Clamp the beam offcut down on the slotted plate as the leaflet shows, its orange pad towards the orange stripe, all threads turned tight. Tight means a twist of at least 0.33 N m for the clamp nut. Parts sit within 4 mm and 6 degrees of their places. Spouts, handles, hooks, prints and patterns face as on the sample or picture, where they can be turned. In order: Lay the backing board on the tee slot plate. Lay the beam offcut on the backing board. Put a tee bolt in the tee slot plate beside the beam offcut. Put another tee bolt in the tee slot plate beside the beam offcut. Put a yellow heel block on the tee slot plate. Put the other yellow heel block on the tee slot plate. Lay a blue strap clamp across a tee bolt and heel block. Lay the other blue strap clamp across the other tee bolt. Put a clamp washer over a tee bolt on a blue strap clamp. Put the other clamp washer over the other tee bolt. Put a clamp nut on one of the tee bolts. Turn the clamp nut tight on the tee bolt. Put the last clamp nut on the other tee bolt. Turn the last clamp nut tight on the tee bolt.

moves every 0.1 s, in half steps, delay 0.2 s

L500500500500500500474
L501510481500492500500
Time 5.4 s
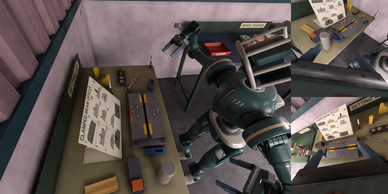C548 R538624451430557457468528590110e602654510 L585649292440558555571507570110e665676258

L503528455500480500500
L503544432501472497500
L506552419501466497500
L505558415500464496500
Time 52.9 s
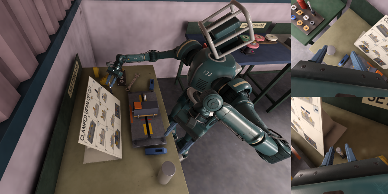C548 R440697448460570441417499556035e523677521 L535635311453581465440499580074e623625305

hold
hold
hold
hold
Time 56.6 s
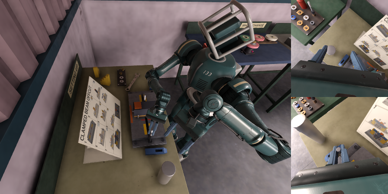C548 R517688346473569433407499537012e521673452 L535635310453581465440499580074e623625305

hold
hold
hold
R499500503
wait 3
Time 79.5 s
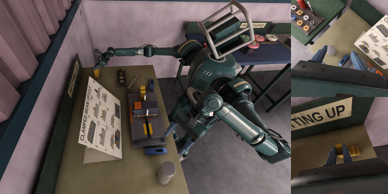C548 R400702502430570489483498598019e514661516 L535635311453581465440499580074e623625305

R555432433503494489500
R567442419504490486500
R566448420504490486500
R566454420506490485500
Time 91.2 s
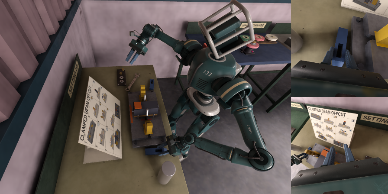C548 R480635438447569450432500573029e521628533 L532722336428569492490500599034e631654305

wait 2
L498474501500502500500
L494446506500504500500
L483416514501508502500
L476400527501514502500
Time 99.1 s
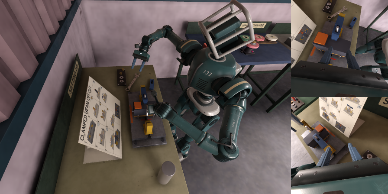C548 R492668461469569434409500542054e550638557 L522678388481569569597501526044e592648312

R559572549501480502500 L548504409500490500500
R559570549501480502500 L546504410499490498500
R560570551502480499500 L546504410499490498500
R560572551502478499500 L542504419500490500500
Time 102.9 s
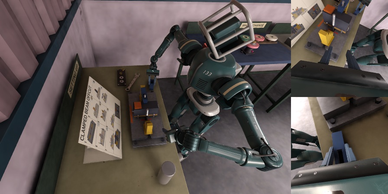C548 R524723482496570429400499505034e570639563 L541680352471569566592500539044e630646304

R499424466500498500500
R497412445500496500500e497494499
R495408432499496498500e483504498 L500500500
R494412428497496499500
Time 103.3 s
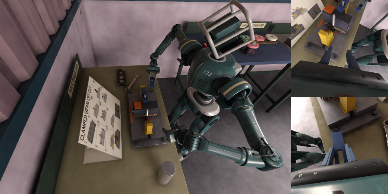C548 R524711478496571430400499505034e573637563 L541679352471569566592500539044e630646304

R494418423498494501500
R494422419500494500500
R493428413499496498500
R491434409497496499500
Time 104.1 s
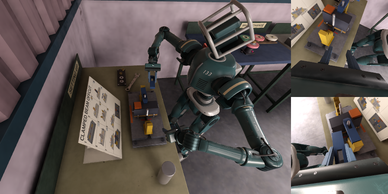C548 R521679442502571429400499497034e544640554 L541680353471569566592500539044e630645304

R491456397497494499500e411478410
R490460396497494499500e422478404
R489470394498494501500e431480396
R488478392498494501500e443480392
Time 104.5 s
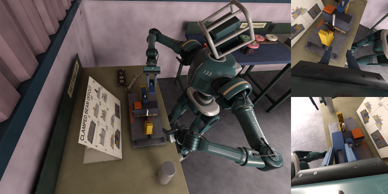C548 R518669419506570429400500492034e522637536 L541679352471569566592500539044e630645304

R488492392498494501500
R487508393498496501500
R485532399498496501500
R487550411497496499500
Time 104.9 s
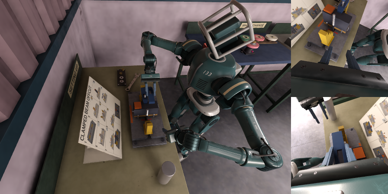C548 R516666396508570429401499487034e509633513 L541680352471569566592500539044e630646304

R490558441
R493556472498498501500
R495534491
R497512499
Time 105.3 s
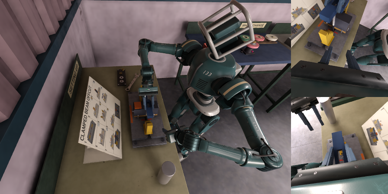C548 R514677379510570429401499485034e505638494 L541680352471569566592500539044e630645304

hold
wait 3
R501498502
hold
R501498502
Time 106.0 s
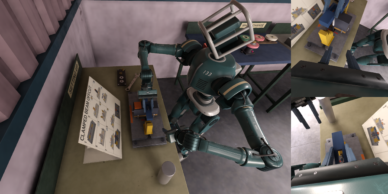C548 R514680379510570429401499484034e505640493 L541680352471569566592500539044e630645304

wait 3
R500502500
R500508500
R500510500
R500508500
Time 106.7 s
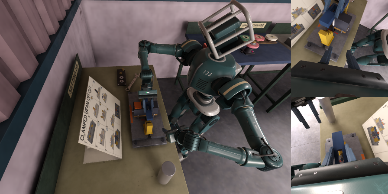C548 R514680379510570429401499484034e505640493 L541680352471569566592500539044e630645304

R500508500
R501508502
R501508502
R500508500
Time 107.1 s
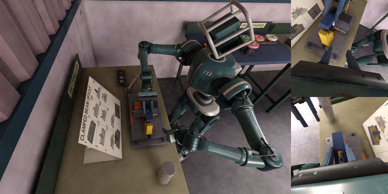C548 R514683379510570429401499484034e505641493 L541680352471569566592500539044e630645304

R500508500
R500508500
R501508502
R501508502
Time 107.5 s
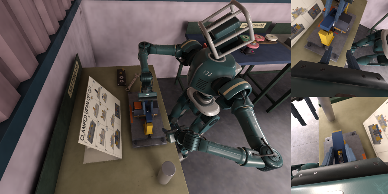C548 R514685379510570429401499484034e505643493 L541680352471569566592500539044e630645304

R500508500
R498510501
R500510500
R501508502
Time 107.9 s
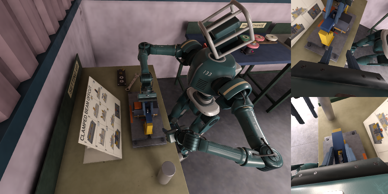C548 R514687379510570429401499484034e505644493 L541680352471569566592500539044e630645304

R501506502
R500508500
R500508500
R500508500
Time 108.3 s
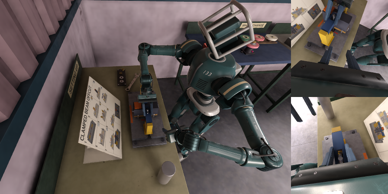C548 R514689379510570429401499484034e505645493 L541680352471569566592500539044e630645304

hold
R501502502
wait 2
R500498500
hold
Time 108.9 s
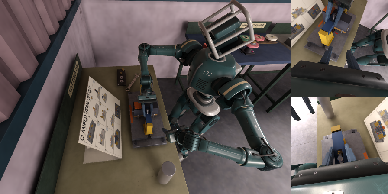C548 R514691379510570429401499484034e505646493 L541680352471569566592500539044e630645304

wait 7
R500500500500500500510
hold
hold
hold
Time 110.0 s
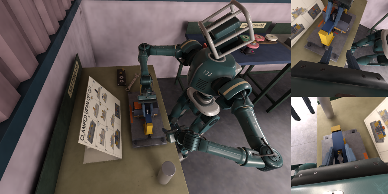C548 R514691379510570429401499484034e505646493 L541680352471569566592500539044e630645304

hold
hold
R500480509
R497458520
R487438539498502501500
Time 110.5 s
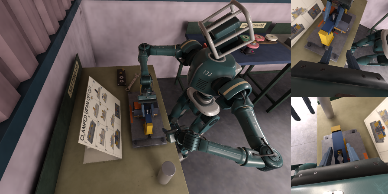C548 R514691379511570429401499484044e505646493 L541680352471569566592500539044e630645304

R479434557500504500500
R468446575500508500500
R461466586500512500500
R455484591499514498500
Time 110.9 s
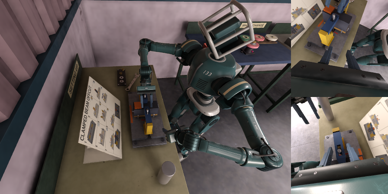C548 R511678389509569428401498487044e506641501 L541680352471569566592500539044e630645304

R451496593499514498500e534498586
R451508593502512499500
R452516591500512500500
R454524590500514500500
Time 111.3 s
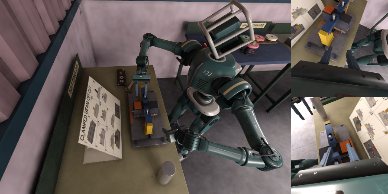C548 R501675409501569428400499497044e512640520 L541679352471569566592500539044e630645304

R454530590500514500500
R454532590500514500500
R454534590500514500500
R453536588500512500500
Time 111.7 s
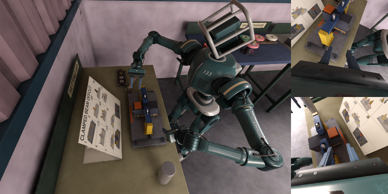C548 R492679426495569428400499506044e522642536 L541680352471569566592500539044e630645304

R453538588500512500500
R454538587502514499500
R455538589502514499500
R454538590501512502500
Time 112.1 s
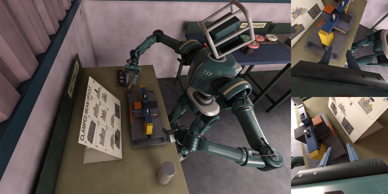C548 R481688448487569429401499516044e532643545 L541680352471569566592500539044e630645304

R454538590501512502500
R454536587500514500500
R454538587502514499500
R455544584502512499500
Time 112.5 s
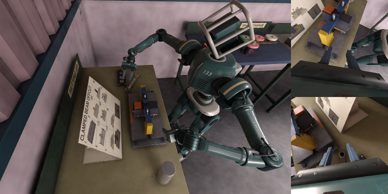C548 R471696467481570431403499526044e539643551 L541680352471569566592500539044e630645304

R457552576502512499500
R465554549502510499500
R478550522
R490532503501502502500
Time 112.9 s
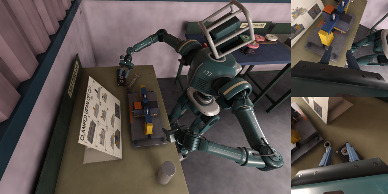C548 R462706484475570433406499534044e540644552 L541680353471569566592500539044e630645304

hold
R500500500
hold
R499504498
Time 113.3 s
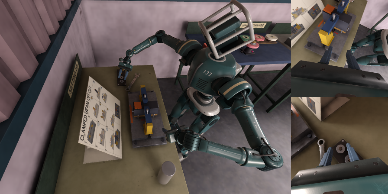C548 R460712485474570434407499536044e538646550 L541680352471569566592500539044e630645304

R495522491e486500492
R493538483e477508483
R492528486
R500514496499500498500
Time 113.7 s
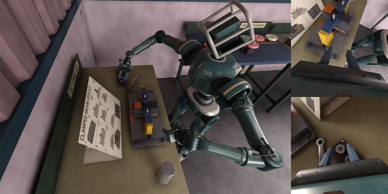C548 R459715484474570434407499536044e537646549 L541680352471569566592500539044e630645304

hold
hold
hold
hold
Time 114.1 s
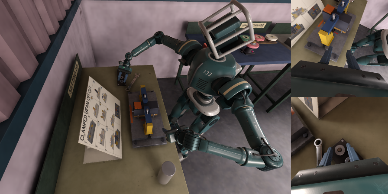C548 R459718483474570434407499536044e535648548 L541679353471569566592501539044e630645304

R500498500500500500460
R500500500500500500460
R500500500500500500460
R500500500500500500466
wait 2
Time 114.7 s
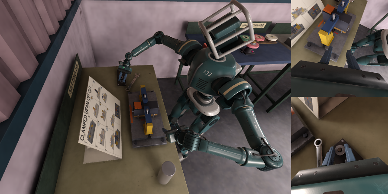C548 R459718483474570434407499536032e535648548 L541680352471569566592500539044e630645304

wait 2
R499476498
R503450494
R518438467500494500500
R537438438500490500500
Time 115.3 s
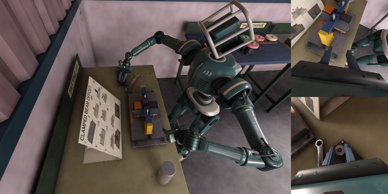C548 R459714483474570434407499536031e536647548 L541680352471569566592500539044e630645304

R546442422500488500500
R548446417500486500500
R548452414500486500500
R548456414500486500500
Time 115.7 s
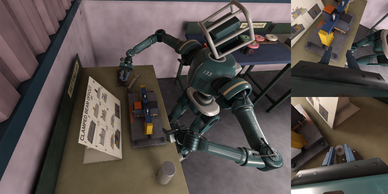C548 R466701470478570432404499529031e537644550 L541680352471569566592500539044e630645304

R551458415500486500500
R550460413499486498500
R550462413500486500500e463490470
R551464410500486500500e462492464
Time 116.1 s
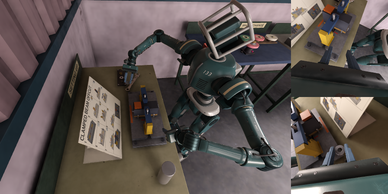C548 R477692451485570430402499519031e534644547 L541680352471569566592500539044e630645304

R551464410500486500500e459492459 Le502496499
R552468412500486500500
R550468413500486500500
R551468410500484500500
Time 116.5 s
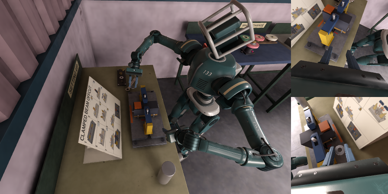C548 R488684432493570429400499509031e525642539 L541680352471569566592501539044e630645304

R551470410500486500500
R551472410500486500500
R550476408498486501500e461484426
R550482408498486501500e464484419
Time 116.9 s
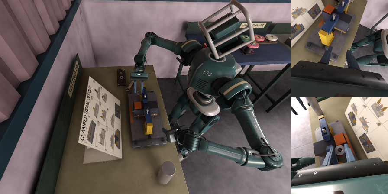C548 R499677412500571429400499498031e515640527 L541680352471569566592500539044e630645303

R548494409498486501500e470488416
R546510413498486501500
R531528437
R518540467499496498500
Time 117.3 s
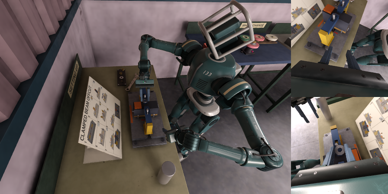C548 R509675392507570429401498488031e508637509 L541680352471569566592500539044e630645303

R508530489
hold
hold
hold
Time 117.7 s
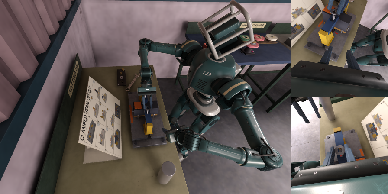C548 R513681385510569429401499484031e505640500 L541679353471569566592500539044e630646303

R498502501
R498508501
R500512500
R500512500
R500510500
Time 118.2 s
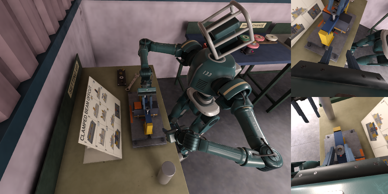C548 R513682385510570429401499484031e505640500 L541680352471569566592500539044e630646303

R500510500
R500510500
R500510500
R500510500
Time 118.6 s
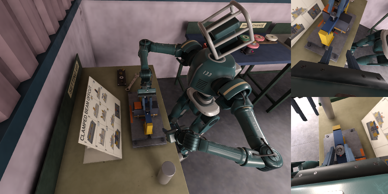C548 R513684385510570429401498484031e505642500 L541680352471569566592500539044e630646303

R500512500
R500510500
R500506500
hold
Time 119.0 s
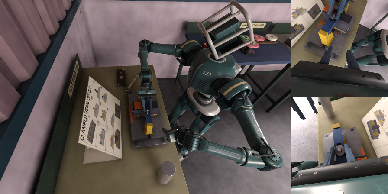C548 R513686385510570429401499484031e505643500 L541680352471569566592500539044e630646303

hold
R500500500
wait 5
R500500500500500500511
hold
hold
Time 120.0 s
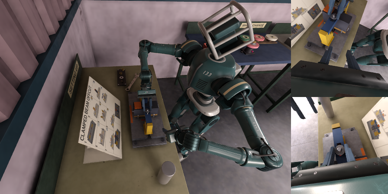C548 R513687385510570429401498484033e505643500 L541680352471569566592500539044e630646303

hold
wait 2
R499478510500500500504
R491460521
R462468539500504500500
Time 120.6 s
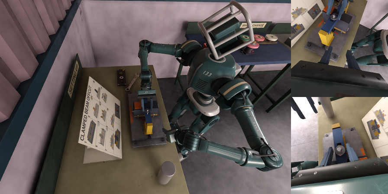C548 R513686386510570429401499484042e505643500 L541680352471569566592500539044e630646303

R432492556500508500500
R417508564500510500500
R415516565500512500500
R421518569500512500500
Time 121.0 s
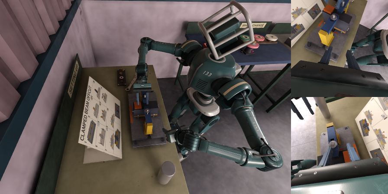C548 R505681393508570429401498487046e507642508 L541680352471569566592500539044e630646303

R430520575500512500500
R440522586500512500500e529502561
R447520591500514500500
R454518594500514500500
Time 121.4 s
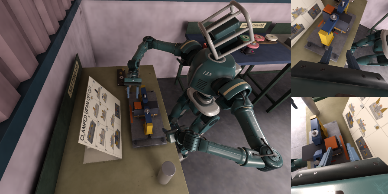C548 R488685409502570428400499496046e512645519 L541680352471569566592500539044e630646303

R459520596500512500500
R465522597500512500500
R470522599500514500500
R473522600500514500500
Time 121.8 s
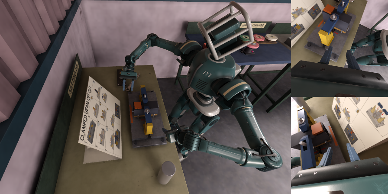C548 R477690432494570428400499507046e520646533 L541679352471569566592500539044e630646303

R473522600502512499500
R473520600502512499500
R473520600500512500500
R474522601500512500500
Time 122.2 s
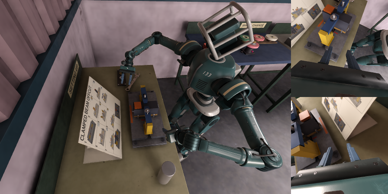C548 R471694453487570430401499517046e530646544 L541679352471569566592500539044e630646303

R474522601500512500500
R471522601500512500500
R471524601502514499500
R472530598502514499500
